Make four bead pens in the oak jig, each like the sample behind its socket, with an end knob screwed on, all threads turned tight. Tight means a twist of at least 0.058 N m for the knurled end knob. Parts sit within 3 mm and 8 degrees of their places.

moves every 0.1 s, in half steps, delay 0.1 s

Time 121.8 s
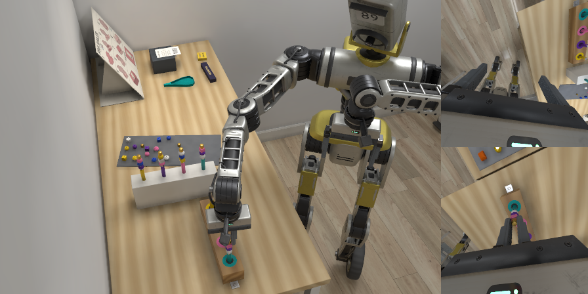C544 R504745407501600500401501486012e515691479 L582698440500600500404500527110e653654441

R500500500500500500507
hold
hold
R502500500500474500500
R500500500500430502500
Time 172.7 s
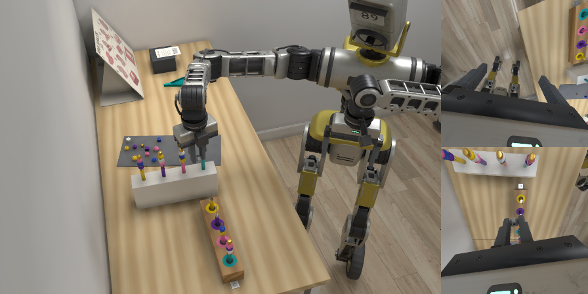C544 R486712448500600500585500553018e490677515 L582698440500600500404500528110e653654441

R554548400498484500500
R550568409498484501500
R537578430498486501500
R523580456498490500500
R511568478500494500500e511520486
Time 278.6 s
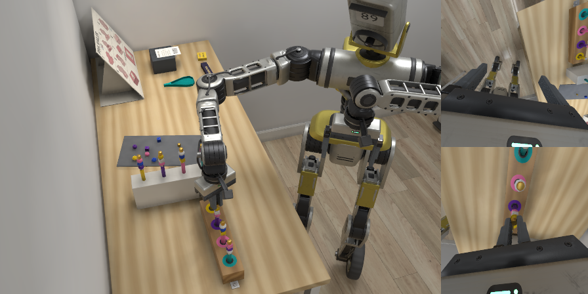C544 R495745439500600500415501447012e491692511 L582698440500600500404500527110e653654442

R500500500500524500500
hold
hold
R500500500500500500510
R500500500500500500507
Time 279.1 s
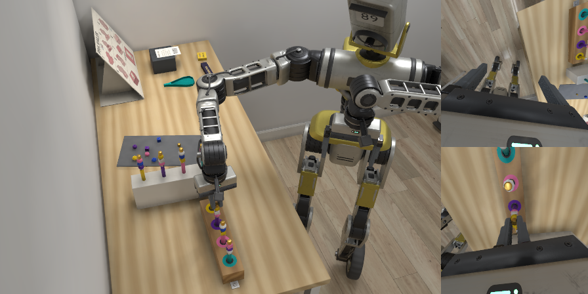C544 R495745439500600500406501465016e491692511 L582698440500600500404500528110e653654442

hold
hold
R500500500500492500500
R500500500500452500500
R500500500500410500500
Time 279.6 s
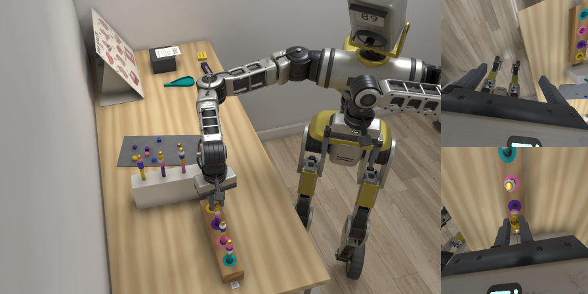C544 R495745439500600500409501459019e491692511 L582698440500600500404500528110e653654442

R500500500500392500500
R500500500500388500500e500494502
R502500500500386500500
R500500500498386500500
R500500500500388498500
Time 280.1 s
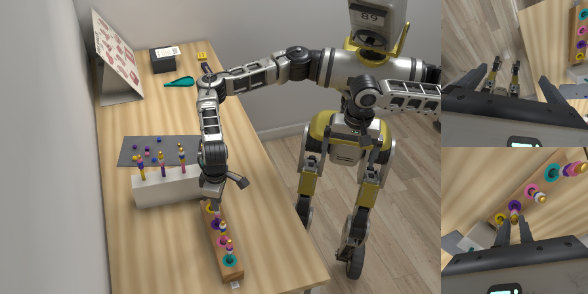C544 R495745439500600500498500400019e491692511 L582698440500600500404500528110e653654442

R498500500500388500500
R500500500500386500500e500496502
R500500502500386500500
R500500500500388500500
R500500500500388500500e500496502
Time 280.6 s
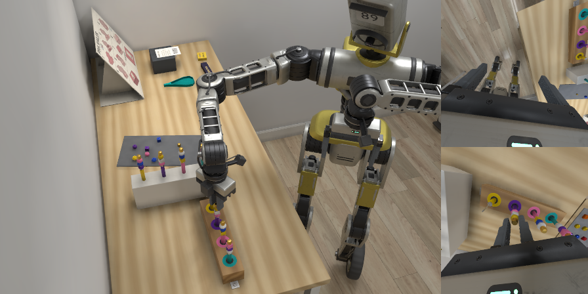C544 R495745439499600500586500449019e491691511 L582698440500600500404500528110e653654442

R500500500500386500500
R500500500500386500500
R500502500500388500500
R500500500500388500500e500496502
R500500500500386500500
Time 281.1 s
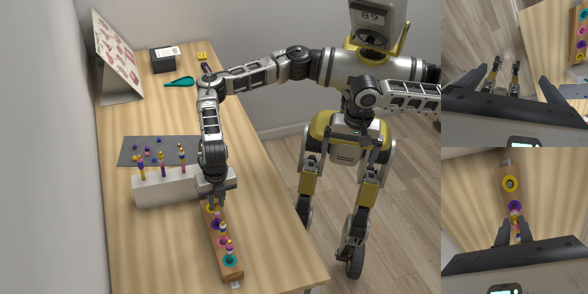C544 R495745439500600500587501549019e491691512 L582698440500600500404500528110e653654441

R500498500500386500500
R500500500500388500500
R500500500500388500500e499494498
R500500500500386500500
R500498500500386500500
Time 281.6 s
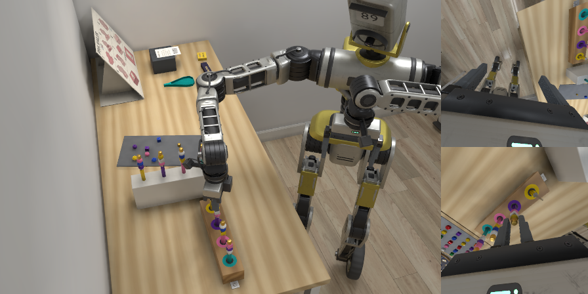C544 R495745439500600500510500599019e491690512 L582699440500600500404500527110e653654441

R500498500500388500500
R500502500500388500500
R500502500500386500500e500494500
R500500500500394500500
R500500500500434500500
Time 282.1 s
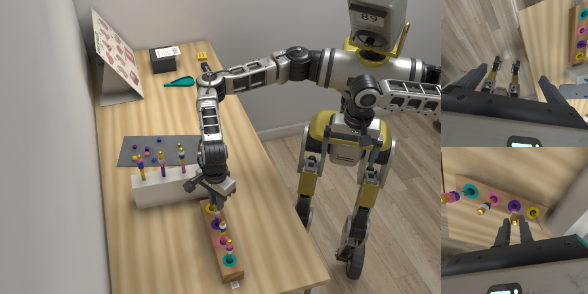C544 R495744439500600500414500550019e491690512 L582698440500600500404500528110e653654442

R500502500500476498500
hold
hold
R500500500500502502489
hold
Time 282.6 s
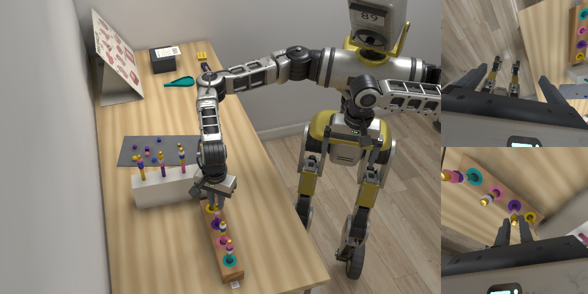C544 R495745439501600500409500541019e491690511 L582698440500600500404500528110e653654442

R500500500500500500500
hold
R500500500500508500500
R500500500500546500500
R500500500500588500500
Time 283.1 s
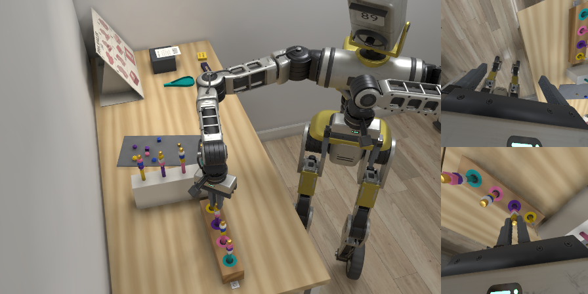C544 R495745439500600500412500547012e491690511 L582698440500600500404500528110e653654442

R500500500500610500500
R500500500500614500500e500498502
R500500500500614500500
R500498500500612500500
R500500500500612500500
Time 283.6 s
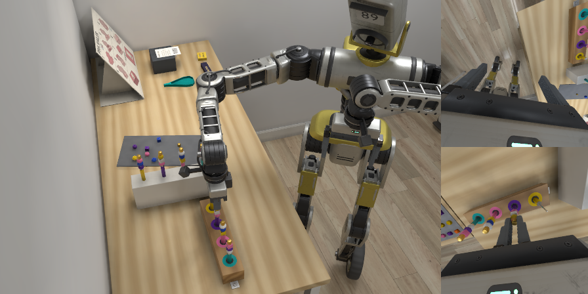C544 R495745439500600500504500600012e491691512 L582698440500600500404500528110e653654441

R500500500500614500500e500498502
R500500500502614500500
R498500500502614500500
R500500500500612500500
R500500500500612500500e499496498
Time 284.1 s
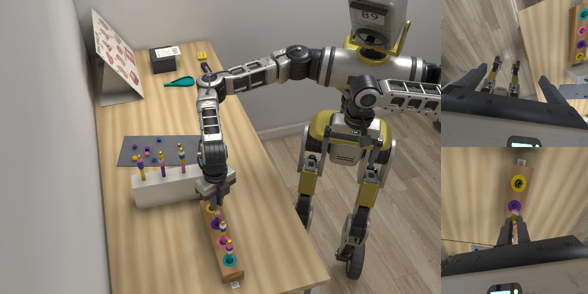C544 R495745439500600500589500546012e491691512 L582698440500600500404500528110e653654441

R500500500500614500500
R500498500500614500500
R500498500500614500500
R500500502502614500500
R500500500502612500500e502498500
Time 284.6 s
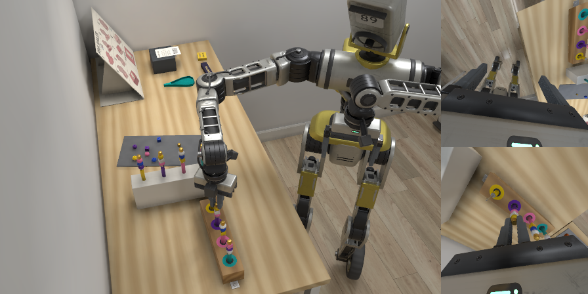C544 R495744439500600500583500444012e491691511 L582698440500600500404500527110e653655442

R500500500500612500500
R500502500500614500500
R500502500500614500500
R500500500500612500500e499498498
R500500500500612500500
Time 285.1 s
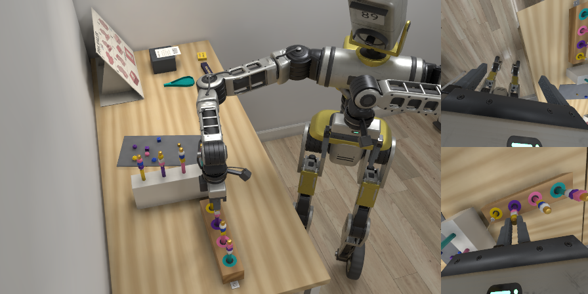C544 R495745439500600500493500400012e491691511 L582698440500600500404500527110e653654442

R500498500500614500500
R500498500502614500500
R500500500502614500500e500496498
R500500500500606500500
R500500500500566500500
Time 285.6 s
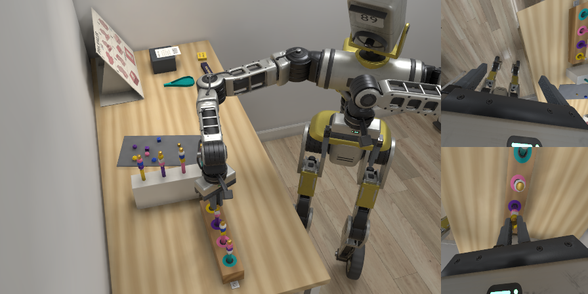C544 R495745439500600500410500456012e491691511 L582698440500600500404500527110e653655442

R500500500500524500500
hold
hold
R500500500500500500510
R500500500500500500507
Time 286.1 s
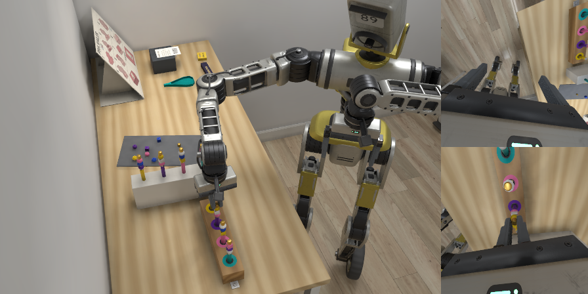C544 R495745439500600500406500466022e491692511 L582698440500600500404500528110e653655442

hold
hold
R500500500500492500500
R500500500500452500500
R500500500500410500500
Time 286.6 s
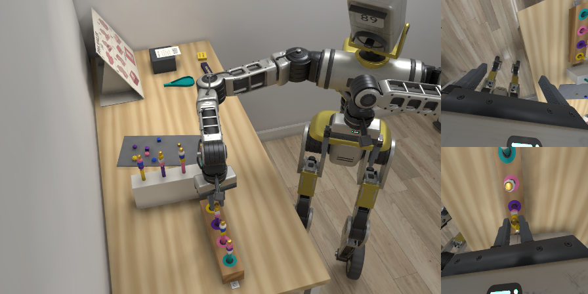C544 R495744439500600500409500459019e491692511 L582698440500600500404500528110e653655442

R500500500500392500500
R500500500500388500500
R500500500500386500500e500494502
R500500500500386500500
R500500502500388500500
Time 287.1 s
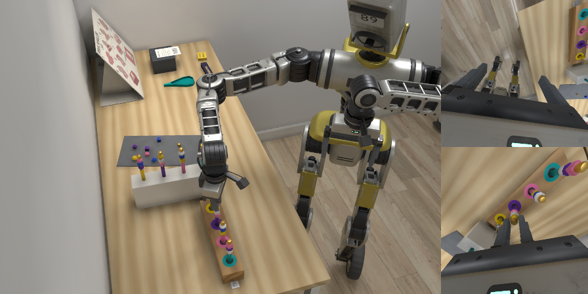C544 R495744439500600500486500401019e491692511 L582698440500600500404500528110e653655442

R500500500500388500500
R500500500500386500500e500498502
R500500500500386500500
R500500500500388498500
R500500500500388498500e500498502
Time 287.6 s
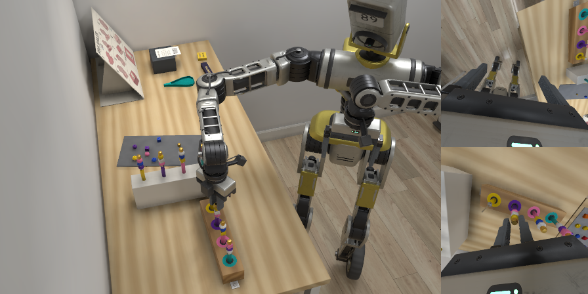C544 R495744439499600500580500439019e491691511 L582698440500600500404500528110e653655442

R500502500500386500500
R500500500500386500500
R500500500500388500500e500496502
R500500500498388500500
R500500500500386500500
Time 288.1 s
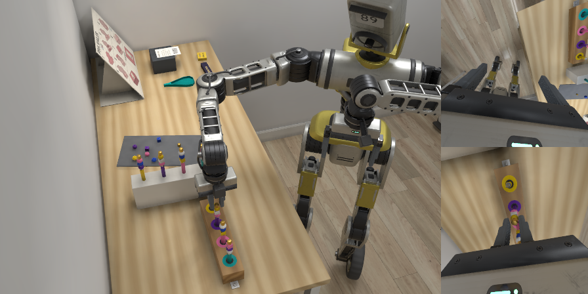C544 R495745439500600500592500539019e491691511 L582698440500600500404500528110e653655442

R500500500500386500500
R500500500500388500500e500496502
R500500500500388500500
R500500500500386500500
R500500500500386500500
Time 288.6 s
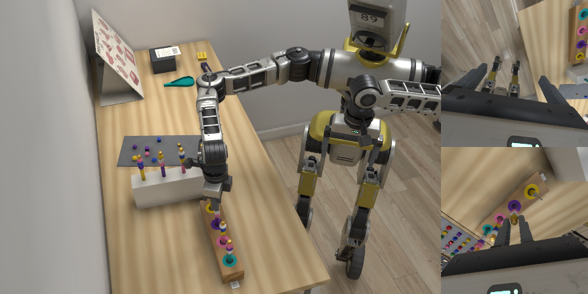C544 R495745439500600500511500599019e491691512 L582698440500600500404500528110e653655442

R500500500500388500500e499496504
R500500500500388500500
R500498500498386500500
R500500500500394500500
R500500500500434500500
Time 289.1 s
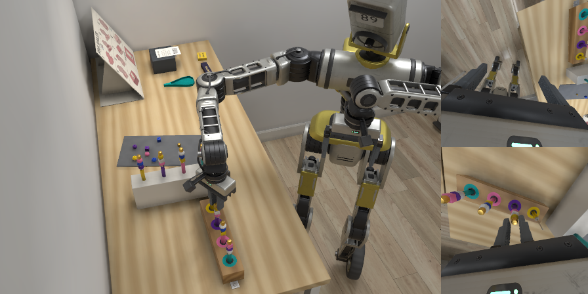C544 R495744439500600500414500551019e491691512 L582698440500600500404500527110e653655442

hold
hold
R500500500500500500500
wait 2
R500500500500500500489
hold
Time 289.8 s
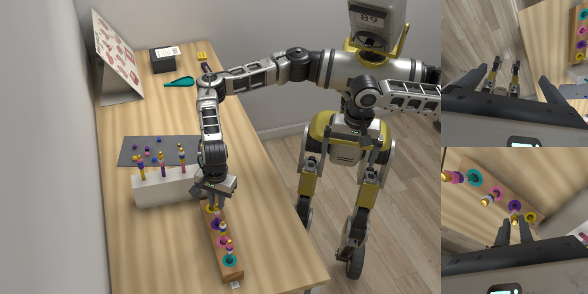C544 R495744439500600500409500542012e491691512 L582698440500600500404500528110e653655442

hold
hold
R500500500500508500500
R500500500500546500500e500496502
R500500500500588500500
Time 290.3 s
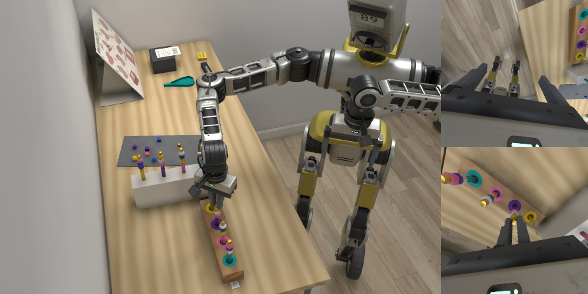C544 R495744439500600500416500554012e491691512 L582698440500600500404500528110e653655442

R500500500500608500500
R500500500500612500500e500500502
R500500500500612500500
R498500500500612500500
R500500500500612500500e500498498
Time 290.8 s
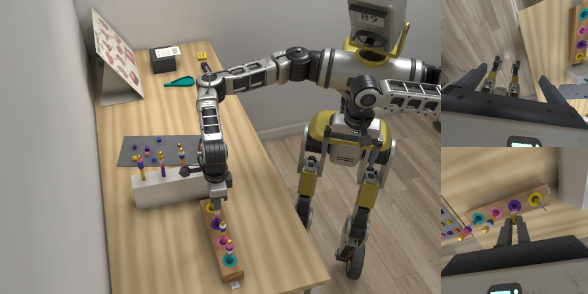C544 R495744439500600499503501600012e491691512 L582698440500600500404500528110e653654442

R500500500502612500500
R500500500500612500500
R500502500500612500500
R500500502500612500500e499496498
R500500500500612500500
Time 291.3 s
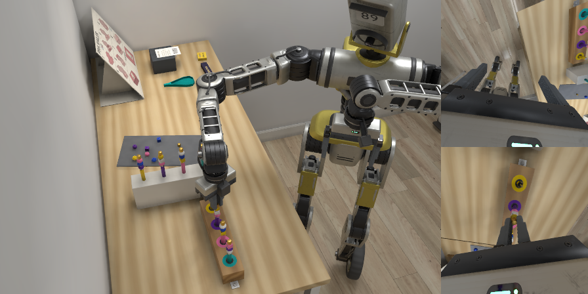C544 R495744439499600500583501556012e491691512 L582698440500600500404500527110e653654441

R500500500500612500500
R500500500500612500500
R500500500500612500500
R500500500500612500500e500496498
R500500500500612500500
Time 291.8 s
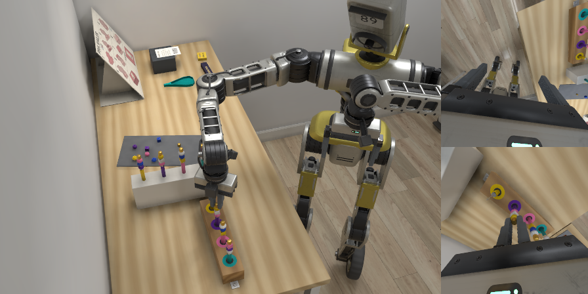C544 R495744439499600500585501447012e491691511 L582698440500600500404500528110e653655442

R500500500500612500500
R500500500500612500500
R500500500500612500500
R500500500500612500500e499496504
R500500500500604500500
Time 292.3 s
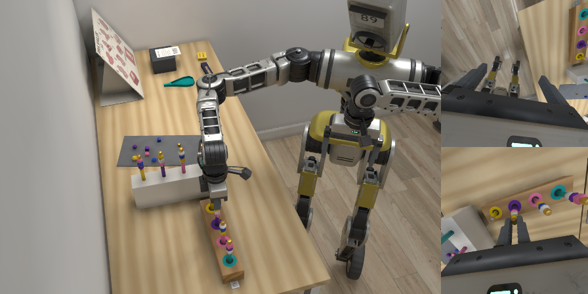C544 R495744439500600500498500400012e491691511 L582698440500600500404500528110e653655442

R500500500500566500500
R500500500500526500500
hold
hold
R500500500500530500500
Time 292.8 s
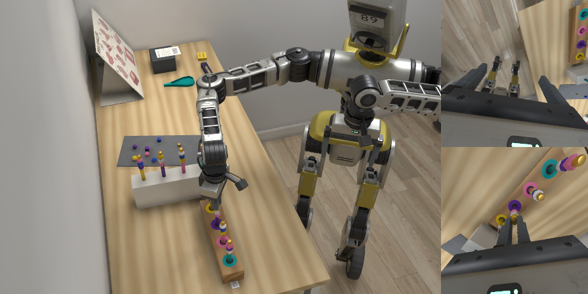C544 R495744439500600500469500405012e491691511 L582698440500600500404500528110e653655442

R500500500500556500500
R500500500500544500500
hold
hold
hold
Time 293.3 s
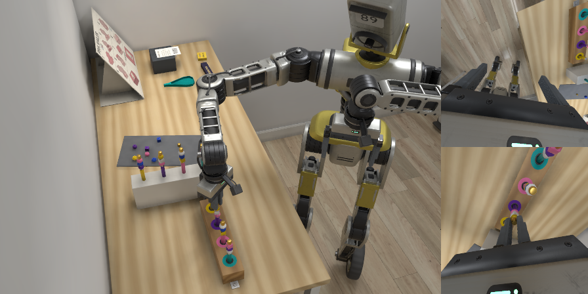C544 R495744439500600500444500417012e491692511 L582698440500600500404500528110e653655442

R500500500500532500500
R500500500500558500500
R500500500500544500504
hold
hold
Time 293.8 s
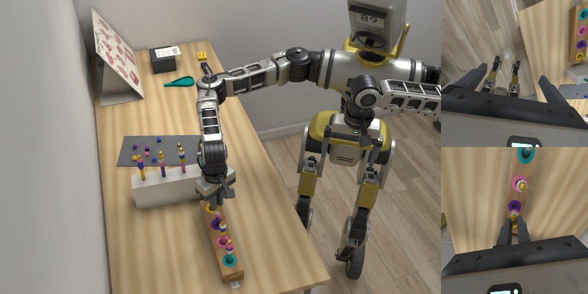C544 R495744439500600500423500436013e491692511 L582698440500600500404500528110e653655442

hold
hold
hold
R500500500500500500509
hold
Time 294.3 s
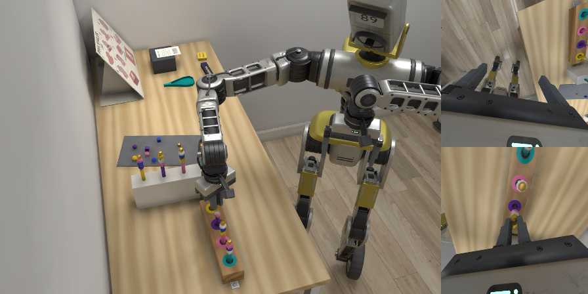C544 R495744439500600500423500436013e491692511 L582698440500600500404500528110e653655442

R500500500500502500509
R500500500500500500509
R500500500500500500509
R500500500500500500509
hold
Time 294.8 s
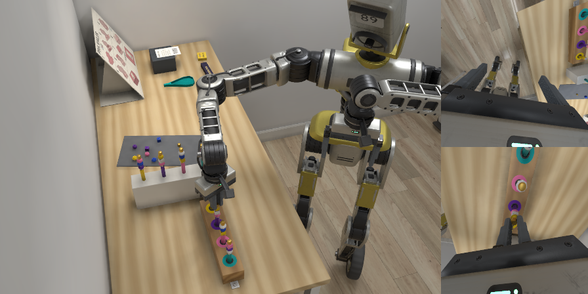C544 R495744439500600500423500436013e491692511 L582698440500600500404500528110e653655442

hold
R500500500500500500510
R500500500500500500506
hold
hold
hold
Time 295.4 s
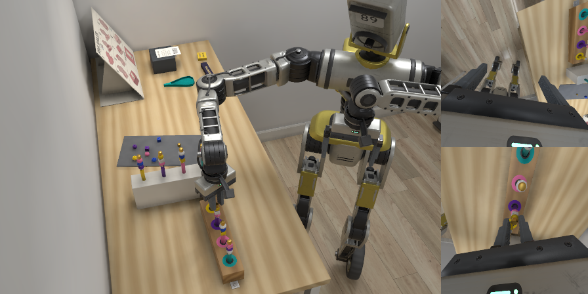C544 R495744439500600500423500436019e491692511 L582698440500600500404500528110e653655442

hold
R500480500500500500505
R498456501500498500500e499476498
R489432512499490504500
R476418523500482508500
R455418543500472510500
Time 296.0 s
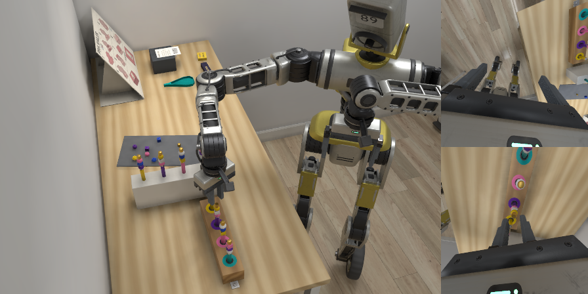C544 R493734441498600500426498432024e490687513 L582698440500600500404500527110e653655442

R437428561499466512500
R423442575501464515500
R418456579502462517500
R413468582502458517500
R411476584504458517500
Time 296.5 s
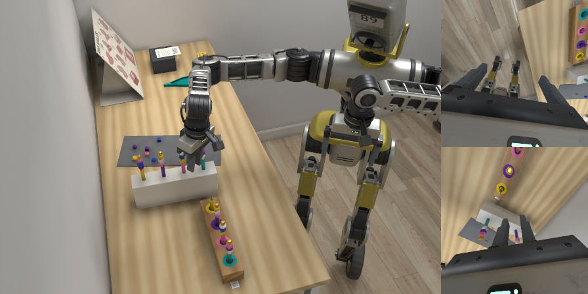C544 R477718457487599498449491414024e487684528 L582698440500600500404500528110e653655442

R410486586506458518500
R411494584508458518500
R411500584508460518500
R410504586508462518500
R412512588510464517500
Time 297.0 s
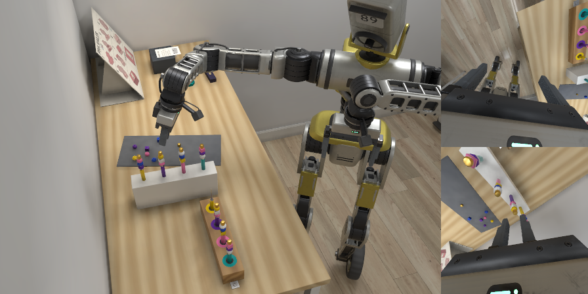C544 R450714482471595494491491401024e488686553 L582698440500600500404500528110e653655442

R416518587510466517500
R420524588509470514500
R424530589507476512500e520510556 Le500498500
R432542591
R438552590501496502500
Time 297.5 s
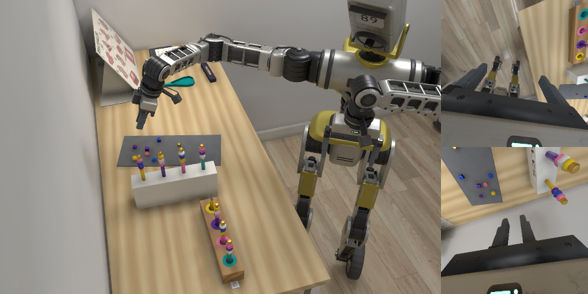C544 R430720504461592493517500402024e491687566 L582698440500600500404500528110e653655442

R444562590
R450570583
R456582574
R462592565
R473602553e502512500
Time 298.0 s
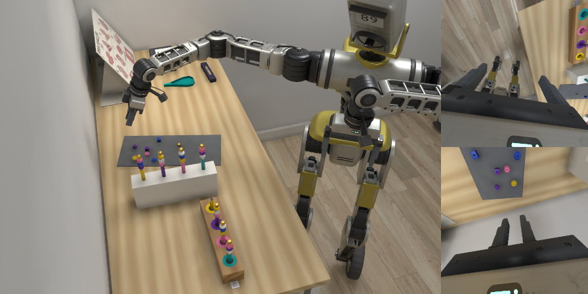C544 R414740529460591493519501402024e496688574 L582698440500600500404500528110e653655442

R482606541
R492596525
R501580515
R503558505
R502538500
